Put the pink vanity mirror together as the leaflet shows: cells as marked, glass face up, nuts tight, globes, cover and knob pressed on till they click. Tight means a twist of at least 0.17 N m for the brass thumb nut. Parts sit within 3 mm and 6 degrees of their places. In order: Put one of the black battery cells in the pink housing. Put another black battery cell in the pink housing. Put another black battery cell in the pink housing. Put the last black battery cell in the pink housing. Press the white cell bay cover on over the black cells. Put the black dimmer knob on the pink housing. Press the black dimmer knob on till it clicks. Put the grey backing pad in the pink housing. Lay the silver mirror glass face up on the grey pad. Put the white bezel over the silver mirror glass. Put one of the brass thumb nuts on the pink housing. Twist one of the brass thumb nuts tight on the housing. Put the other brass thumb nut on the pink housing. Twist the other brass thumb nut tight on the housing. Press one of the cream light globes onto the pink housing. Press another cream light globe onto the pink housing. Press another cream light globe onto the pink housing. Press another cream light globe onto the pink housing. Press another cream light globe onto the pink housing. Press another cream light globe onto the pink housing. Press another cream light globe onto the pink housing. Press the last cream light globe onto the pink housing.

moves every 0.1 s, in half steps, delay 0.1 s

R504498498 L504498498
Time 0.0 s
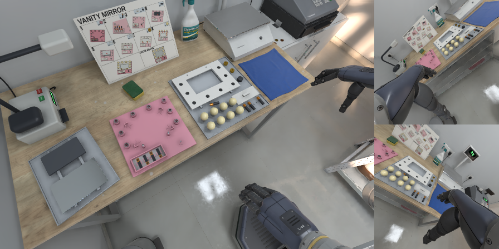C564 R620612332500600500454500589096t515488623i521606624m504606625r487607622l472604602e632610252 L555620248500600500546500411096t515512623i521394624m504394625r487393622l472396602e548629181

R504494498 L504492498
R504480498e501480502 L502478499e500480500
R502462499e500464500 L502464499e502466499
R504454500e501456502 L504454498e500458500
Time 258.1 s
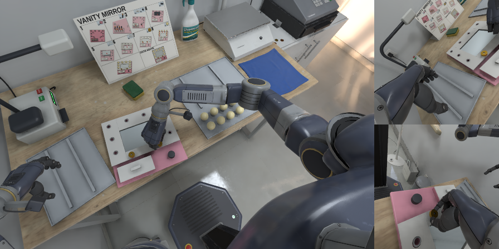C564 R477672310500600500457500410008t514531624i516563625m506543572r490540564l479539558e562619337 L402642268500600501518501402074t515498625i521409626m504409625r487408622l472406608e441631187

Rt505532486m500500497r500500497
R504498500500502500500m500500497r500500497l500500498
Rm500500497r500500497l500500498
R503498501500508500500
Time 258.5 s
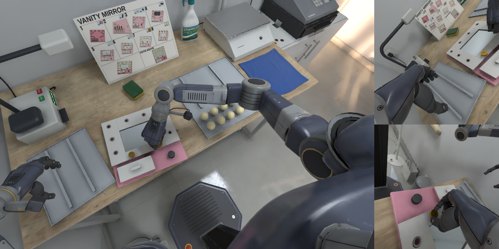C564 R477672310500600500457500410007t514531624i515563625m506544568r490540560l479539555e562619337 L402642268500600501518501402074t515498625i521409626m504409625r487408622l472406608e441630187

R502498499500522500500m500500497r500501498l500501498
R502498499500534500500
R503498501500536500500
R504500500500536500500t508532485m500501498r499501499l500501499
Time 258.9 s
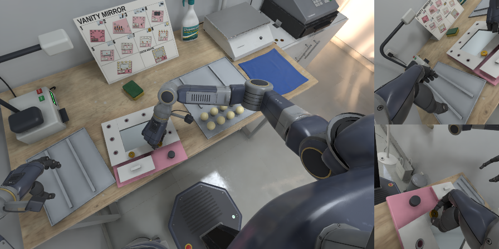C564 R477672310500600500444500417007t512531624i515563625m507544565r490540558l479540553e566621337 L402642268500600501518501402074t515498625i521409626m504409625r487408622l472406608e441631187

R507500495500536500500e529506503
R508498494500528500500e523502503
Rt509530486r500501499l500501499
R508498494500502500500
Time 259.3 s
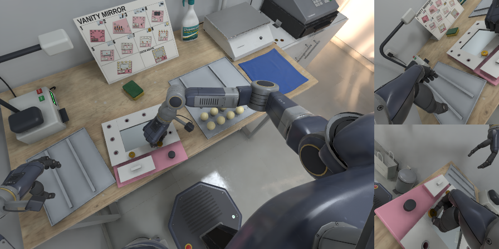C564 R477672311500600500425500434004t511534623i515561625m507545563r490541557l478541552e572623337 L402643268500600500518500402074t515498625i521409626m504409625r487408622l472406608e441631187

hold
Rt511529487r500501499
hold
hold
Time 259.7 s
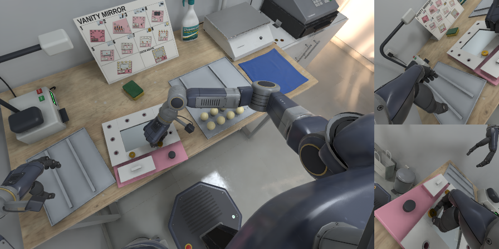C564 R477672311499600500424500435004t511534623i515561625m507545563r490542556l478542551e572623337 L402643268500600501518500402074t515498625i521409626m504409625r487408622l472406608e441631187

Rt512529486
hold
hold
hold
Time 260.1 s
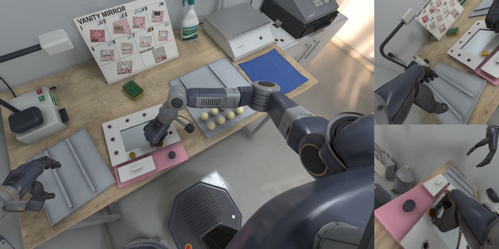C564 R477672311499600500424500435004t512534623i515561625m507545563r490543556l478542551e572623337 L402643268500600500518500402074t515498625i521409626m504409625r487408622l472406608e441631187

R508498492499514498500
R508498494499524498500
R510498493500518500500
R512500486t504523490i506474486
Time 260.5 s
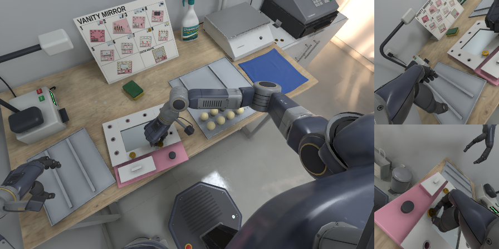C564 R477672312499600501418500443000t515541620i517554623m507545563r490543556l478542551e574623337 L402643268500600500518500402074t515498625i521409626m504409625r487408622l472406608e441631187

Rt502517493i505476487
Rt499489506i499508502m500499511r500498510l501497509
Rt500492506i499507502
Rr500499508
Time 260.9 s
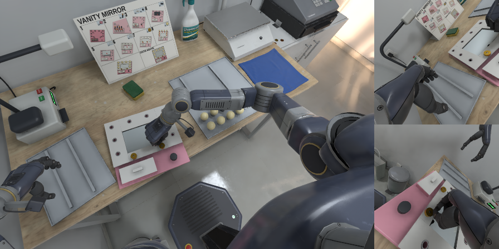C564 R477671311499600500416499446000t515548619i517554624m507544566r490542558l478541553e575624337 L402642268500600501518501402074t515498625i521409626m504409625r487408622l472406608e441631187

Rt500495504
R507502497t501477503i499507500
R506492498t502465502i499513500
R506484498t503464500
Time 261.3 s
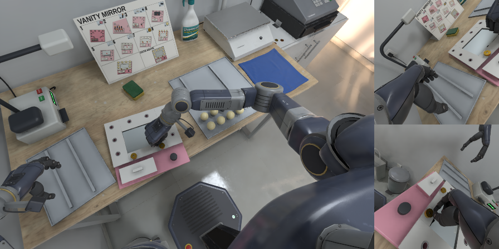C564 R478671310499600500416499445000t513543623i516562625m507544574r490541566l479539560e575623337 L402642268500600501518501402074t515498625i521409626m504409625r487408622l472406608e441631187

R503478497t502484499i500507500
R504482498t499502500
Rt499509501
hold
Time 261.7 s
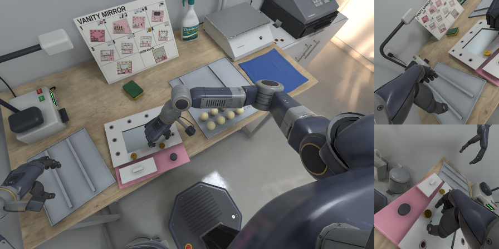C564 R478667310500600500417500445031t516513624i515573625m507544574r490541566l479539560e575622338 L402642268500600501518501402074t515498625i521409626m504409625r487408622l472406608e441631187

hold
R502498499
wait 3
R502498499
hold
hold
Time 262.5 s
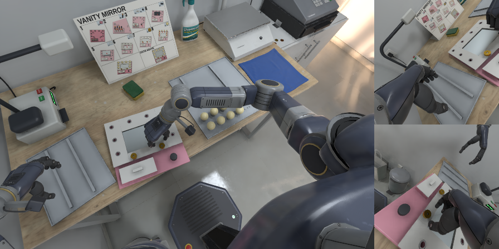C564 R478667310500600500417500445024t515520625i515573625m507544574r490541566l479539560e574622338 L402642268500600501518501402074t515498625i521409626m504409625r487408622l472406608e441631187

R507498495500476500500i500499500
R511500491500450500500t500506499i500494499r500500499l500500499e474486505
R511508491500440500500t500502500i500498500r500499500l500500499e464486502
R511514491500442500500t500507499i500494499r500500499e462492497
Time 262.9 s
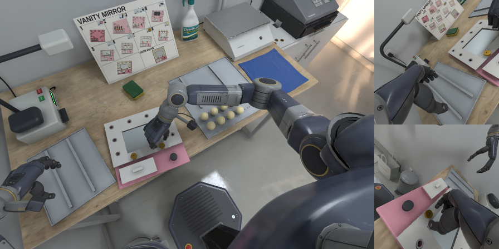C564 R479667309500600500432500426019t515523624i515570625m507544574r490540565l479539559e572620338 L402642268500600501518501402074t515498625i521409626m504409625r487408622l472406608e441631187

R508518494500462500500t500499500i500501500r500500501l500500501
R506520498500482500500l500500501
R506514498
hold
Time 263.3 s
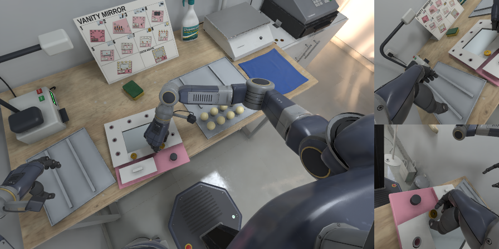C564 R480671308500600500453500412019t515523624i515570625m507544574r490540566l478539560e566620337 L402642268500600501518501402074t515498625i521409626m504409625r487408622l472406608e441631187

hold
hold
R500500500500502500500t500505500i500497500
R500502500500504500500
Ri500497500
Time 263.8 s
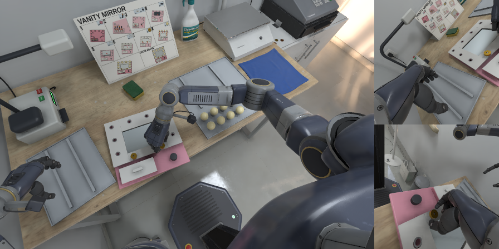C564 R480672308500600500452500412018t515523624i515570625m507544574r490540566l478539560e566620337 L402642268500600501518501402074t515498625i521409626m504409625r487408622l472406608e441631187

Rt500504500i500497500
Ri500497500
Rt500504500i500496500
Rt500499500
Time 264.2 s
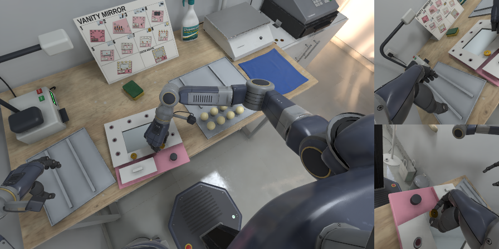C564 R480672308500600500451500413011t515529624i515566625m507544574r490540566l478539560e566621337 L402642268500600501518501402074t515498625i521409626m504409625r487408622l472406608e441631187

Rt500505499i500496499
Rt502519494i503483494m500500498r500500497l501501498
Rt503531487i505472488m500500497
Rt504534485i505470486m500500497r500500497l501500497
Ri505470486m500500497r500500497l500500497
R502498499m500500497r500500497
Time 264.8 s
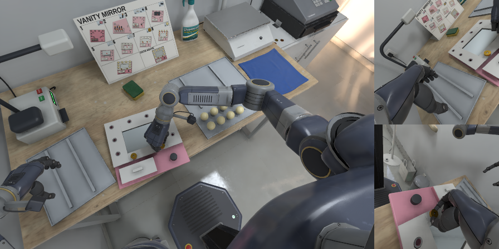C564 R480672308500600500451500413007t514531624i516564625m507544571r490540563l479540558e566621337 L402642268500600501518501402074t515498625i521409626m504409625r487408622l472406608e441631187

R502498499500508500500m500500497r500500497l500500498
R502498499500524500500m500500497r500500497l501501498
R504498498501534502500
R504498498501536502500t507532486i504469486m500500497r500501497l500501498
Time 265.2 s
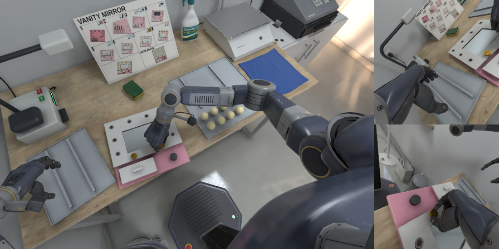C564 R480672308500600500444500417007t513532624i517564625m507544567r490540560l479540554e568622337 L402642268500600501518501402074t515498625i521409626m504409625r487408622l472406608e441631187

R502498499500536500500e525502502
R502498499500536500500
R505498496500528500500t510532486m500501498r499501499l500501498
hold
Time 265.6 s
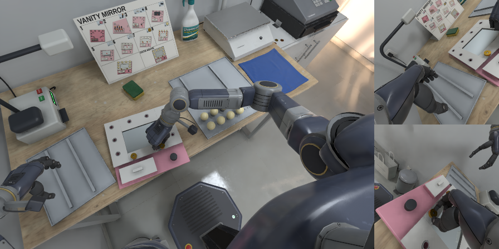C564 R479672309500600500423500436005t511533623i516562624m507544564r490541557l479541552e574623337 L402643268500600500518500402074t515498625i521409626m504409625r487408622l472406608e441630187

hold
Rt512531486i505472487r500502499
hold
hold
Rt513532485
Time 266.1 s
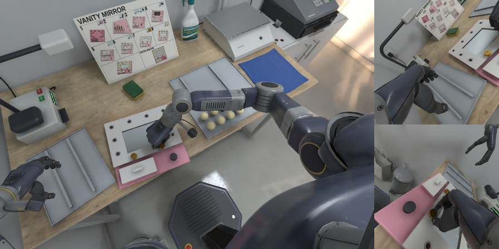C564 R479672309499600500420500440005t511533623i515562624m507545563r490543556l478542551e576624337 L402643268500600500518500402074t515498625i521409626m504409625r487408622l472406608e441631187

hold
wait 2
R507498495499514498500
R505498496499524498500
R506498493500516500500t513531485i505473487
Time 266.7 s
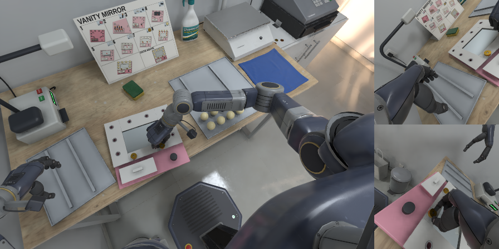C564 R479672309500600500416500446005t512533623i515562624m507545563r490543556l478542551e576624337 L402643268500600500518500402074t515498625i521409626m504409625r487408622l472406608e441631187

R506498493500506500500
hold
hold
Rt514530486i504472487
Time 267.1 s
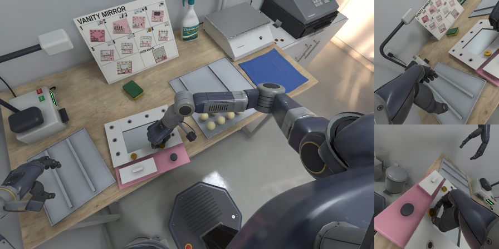C564 R479672309499600500413500451004t512534623i518562624m507545563r490543556l478542551e577625336 L402642268500600500518500402074t515498625i521409626m504409625r487408622l472406608e441631187

hold
hold
Rt501523488i504479489
Rt500523489
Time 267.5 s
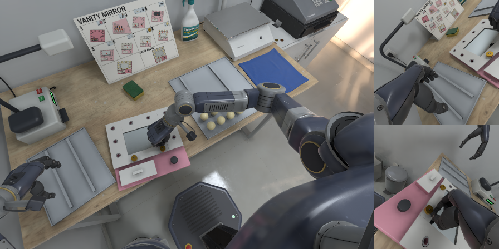C564 R479672310499600500413500451000t519543621i517551621m507545563r490543556l478542551e578624337 L402642269500600500518500402074t515498625i521409626m504409625r487408622l472406608e441631187

hold
Rt498497504i498506504m499499512r500497510l501497509
R505502491
Rt499500502i499503502
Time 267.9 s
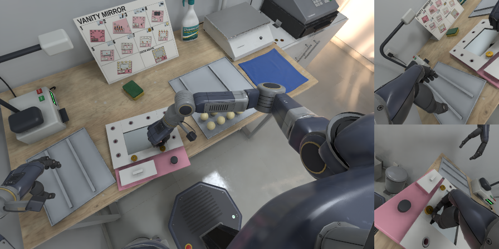C564 R479671309499600500413500451000t516541623i516554624m506543569r490541561l479539556e578624337 L402642268500600501518500402074t515498625i521409626m504409625r487408622l472406608e441631187

Rt500503500i500497500
R505500496500504500500t502512496i502488496m500500499l500500499
R505502496500518500500t504524489i505477489m500500497r500500497l500500498
R507502495500522500500t506531482i507469481l501500497e508502499
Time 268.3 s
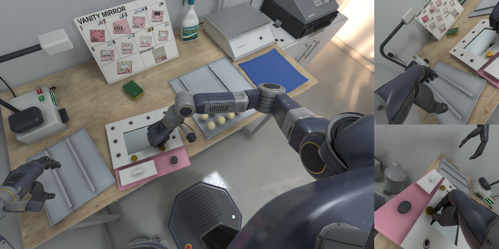C564 R479672309499600500411499454000t514544623i516555625m506544574r490540565l479539559e578625336 L402643268500600501518501402074t515498625i521409626m504409625r487408622l472406608e441631187

Ri507470483m500500497r500500497
Rt506527485m500500497r500500497l501501497
R507500497499500498500m500500497
Rm500500497r500500497l500500498
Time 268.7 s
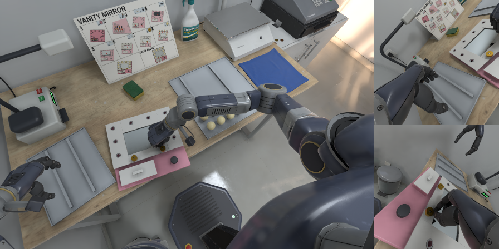C564 R479672309499600500408499461000t512548622i516555625m506544570r490540561l479540555e579625336 L402642268500600501518500402074t515498625i521409626m504409625r487408622l472406608e441630187

Rm500500497r500501497l500500498
Rm500500497l500500498
Rm500500497r500501498l500501498
Rm500500497r500501498
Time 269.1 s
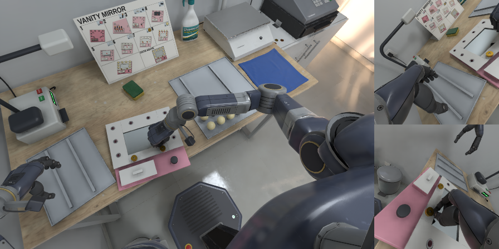C564 R479672309499600500408499462000t512548621i516555625m506544566r490541558l479540553e579625336 L402643268500600501518500402074t515498625i521409626m504409625r487408622l472406608e441631187

R506496498t507522488i506472485m500500499r500501499
R507486497t505505497i503488494m500500502r500499502l500500502
R507478497t503482503i499509500m500499507r500499504l500499505
R507476497t502473503i498518501m500499505r500499507l500499504
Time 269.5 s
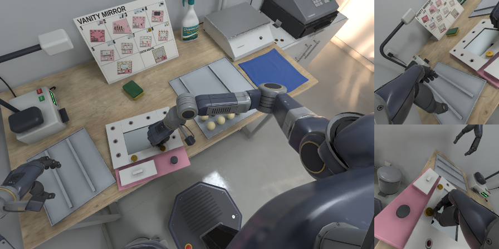C564 R480670308500600500408500462000t513545622i517554624m506544566r490541558l478540553e579625337 L402642268500600501518500402074t515498625i521409626m504409625r487408622l472406608e441631187

R504482500t501477502
Rm500500502r500500504l500500502
R500496500
Rm500500502r500500502
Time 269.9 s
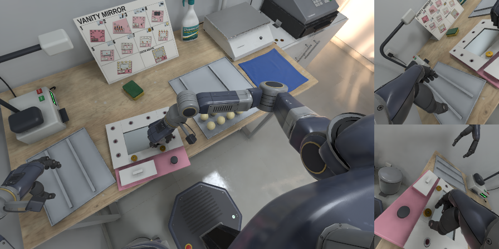C564 R480667308500600500408500461022t515521624i515573626m506543571r490540565l478539557e579623337 L402642268500600501518501402074t515498625i521409626m504409625r487408622l472406608e441630187

Rm500500502l501500502
R506502493500498500500t500502500i500498499m500500502
R508508483500490500500
R509514481500488500500i500499500m500501501
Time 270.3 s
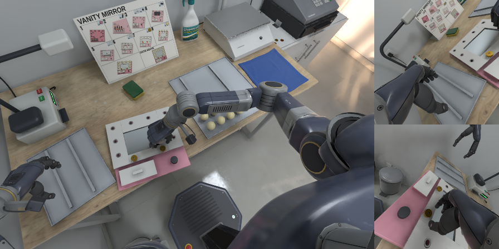C564 R480668307500600500408500460021t515521624i515572625m506543573r490540566l479539559e578623337 L402642268500600501518501402074t515498625i521409626m504409625r487408622l472406608e441630187

R508522488
R505520496500498500500
R504510498
hold
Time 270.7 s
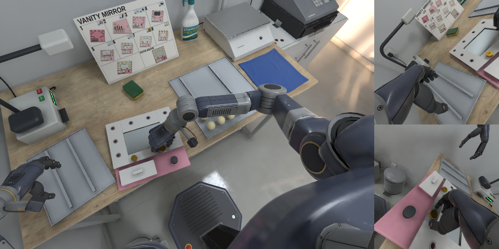C564 R481672305500600500410500456021t515522624i515572626m506544574r490540566l479539559e579625336 L402642268500600501518501402074t515498625i521409626m504409625r487408622l472406608e441630187

hold
R502500499501500502500t500503500i500496500
R503500501t500505500i500494500
R503500501i500494500
Rt500504500i500494500
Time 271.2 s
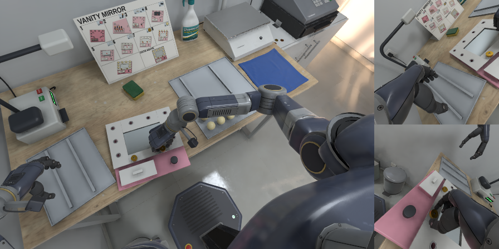C564 R481672305500600500410500455015t515526624i515568626m506544574r490540566l479539559e579626336 L402642268500600501518501402074t515498625i521409626m504409625r487408622l472406608e441630187

Rt500504500i500494500
Rt500504500i501493500
Rt500499500i500497499
Rt501512496i502485495m500500499r500500498l500500499
Rt503526491i505474489m500500497r500500497l500500497
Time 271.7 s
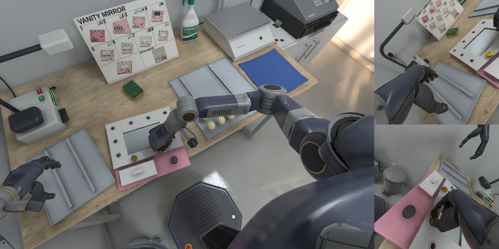C564 R481672305500600500410500456011t515528625i515563626m506544574r490540566l479539559e579626336 L402642268500600501518501402074t515498625i521409626m504409625r487408622l472406608e441630187

Rt504534485i507466483
Rm500500497r500500497l501500497
Ri507466483m500500497r500500497
Rm500500497r500500497l500501498
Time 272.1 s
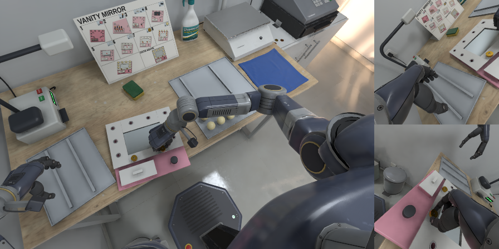C564 R481672305500600500410500456007t516531624i515562626m506544571r490540562l479540556e579626336 L402642268500600501518501402074t515498625i521409626m504409625r487408622l472406608e441630187

R502498499500508500500m500500497r500500497l500500498
R502498499500522500500
R504498498500532500500m500500497r500501497l500501498e507506495
R504498498500536500500
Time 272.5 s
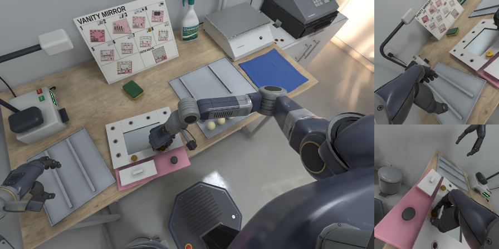C564 R481672305500600500406500466007t514531624i515562626m507544567r491540559l479540553e580627335 L402642268500600501518501402074t515498625i521409626m504409625r487408622l472406608e441630187

R502498499500536500500m500500497l500501498
R503498501500536500500t508533486m500500497r499501498l500501499
R503498501500530500500
Rt512533486m500501499r499501499
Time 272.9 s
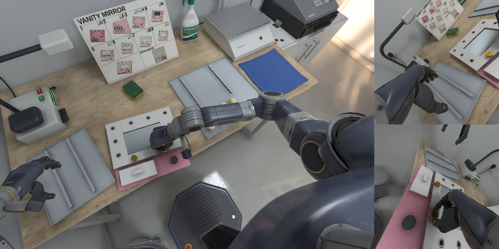C564 R481672305500600499400500492007t509531623i516561626m507544563r490541557l478542551e581630333 L402642268500600501518501402074t515498625i521409626m504409625r487408622l472406608e441630187

R503498503502504499500
hold
Rt514534485r500501499
hold
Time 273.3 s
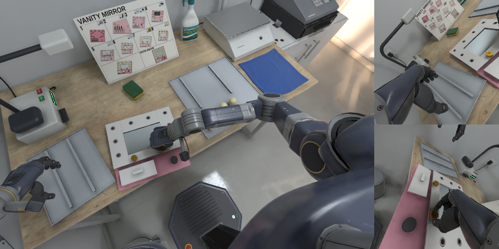C564 R481672305500600500400500495008t509531623i516561626m507545563r490542556l478542551e581631331 L402642268500600501518501402074t515498625i521409626m504409625r487408622l472406608e441630187

hold
R503498501500514500500
R503498501500526500500t515534485
R504498500500518500500
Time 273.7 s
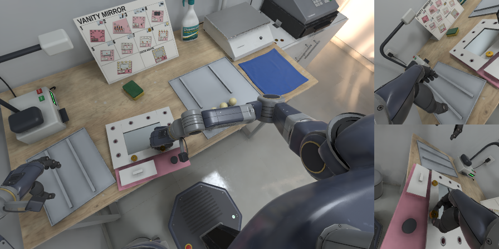C564 R481672305500600499400500502008t509530623i517561626m507545563r490543556l478542551e581632331 L402642268500600501518501402074t515498625i521409626m504409625r487408622l472406608e441630187

hold
hold
R504498500502516499500t517534485i506468484e494504496
R504498500502526499500
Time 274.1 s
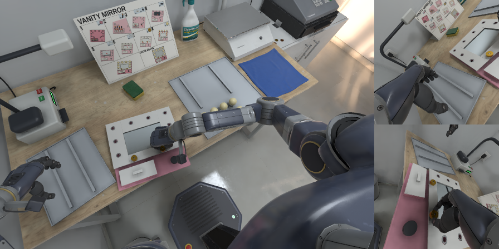C564 R481672305500600499400500508008t510530624i517561626m507545563r490543556l478542551e581634329 L402642268500600501518501402074t515498625i521409626m504409625r487408622l472406608e441630187

R504498498500520500500
hold
Rt518535484
hold
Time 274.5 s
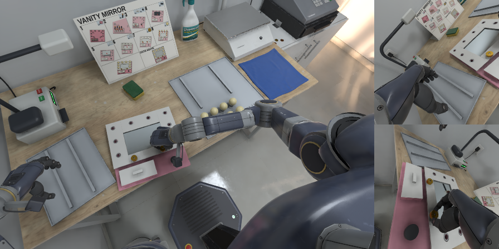C564 R481672305500600500402500519008t510530624i516561625m507545563r490543556l478542551e580636328 L402642268500600501518501402074t515498625i521409626m504409625r487408622l472406608e441630187

hold
hold
hold
Rt519535484i507469485
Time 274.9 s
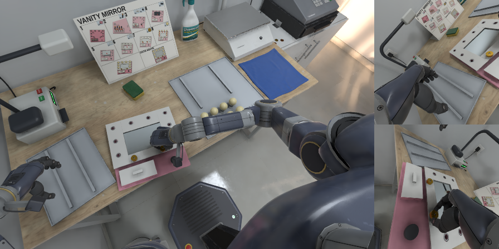C564 R481672305500600500402500519008t511530624i515561625m507545563r490543556l478542551e580636328 L402642268500600501518501402074t515498625i521409626m504409625r487408622l472406608e441630187

hold
hold
Rt510519494i503483494
Rt499500500i500499500
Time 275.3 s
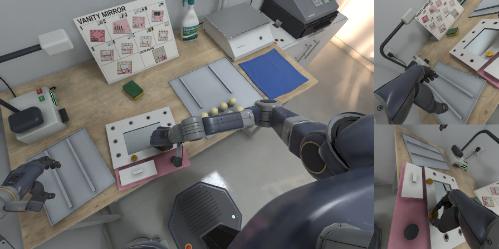C564 R481672305500600500402500519009t513530624i515561625m507545563r490543556l478542551e580636328 L402642268500600501518501402074t515498625i521409626m504409625r487408622l472406608e441630187

Rt499499500i500501500
Rt499498500i499502500
R503500501t500497499i499503499
Rt502494499i500506499m500500502r500499502l500499501
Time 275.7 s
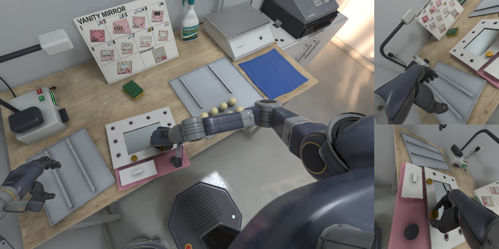C564 R481672305500600500402500520013t511527624i515565626m507545563r490543556l478542551e579636328 L402642268500600501518501402074t515498625i521409626m504409625r487408622l472406608e441630187

Rt503496500m500498506r500497503l500500503
Rt503499501i500503500m500499504r500498506l500499504
Rm500500506r500499504
Rm500500506l501498504
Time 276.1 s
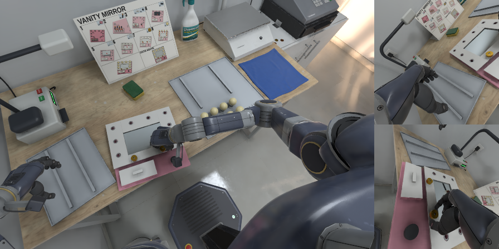C564 R481672305500600500402500520019t514523624i515570625m507544568r490540561l478541555e579636328 L402642268500600501518501402074t515498625i521409626m504409625r487408622l472406608e441630187

Rt501501500i500499500r500500502
Rr500500502l501499503
Rm499500501r500500502l500500502
Rr500500502
Rm500500501r500500502
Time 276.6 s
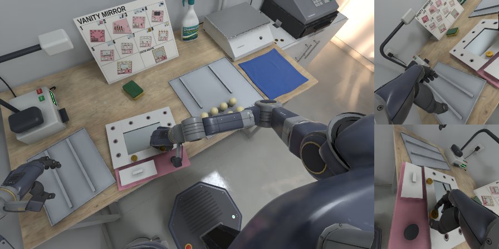C564 R481672305500600500402500520017t515524624i515569625m506544573r490540564l478539559e579636328 L402642268500600501518501402074t515498625i521409626m504409625r487408622l472406608e441630187

hold
hold
R504500498
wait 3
R503500501500496500500
R503500501500490500500
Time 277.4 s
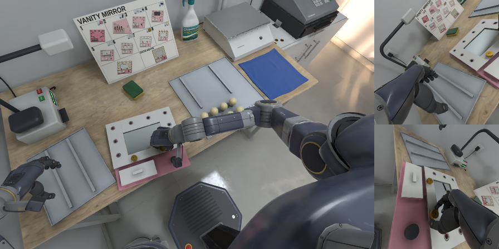C564 R481672305500600500402500520017t515524624i515569625m507544574r490540566l478539559e580636327 L402642268500600501518501402074t515498625i521409626m504409625r487408622l472406608e441630187

R503498501500478500500
R504498498500460500500
R504498498500442500500
R502498499500430500500
